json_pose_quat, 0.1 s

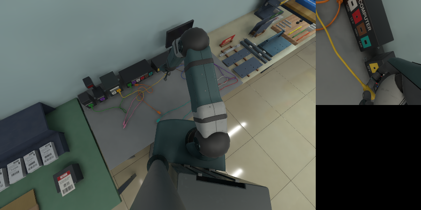R 605 198 67, 18 -36 -91, 57 80 -20, 1, tips 18 35 106, 19 57 107, 6 45 63. Base. Head 9 69. Camera -5 181 903, 36 5 -93, 15 -99 0
{"arm": {"position": [0.605, 0.198, 0.067], "rotation": [0.142, 0.282, 0.937, -0.151], "gripper": 0.001, "thumb": [0.018, 0.035, 0.106], "index": [0.019, 0.057, 0.107], "middle": [0.006, 0.045, 0.063]}, "base": [0.000, 0.000, 0.000], "head": [0.149, 1.200]}

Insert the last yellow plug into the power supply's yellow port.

{"arm": {"position": [0.609, 0.204, 0.076], "rotation": [0.156, 0.179, 0.951, -0.198], "gripper": 0.000, "thumb": [0.018, 0.041, 0.103], "index": [0.020, 0.051, 0.104], "middle": [0.007, 0.045, 0.063]}}
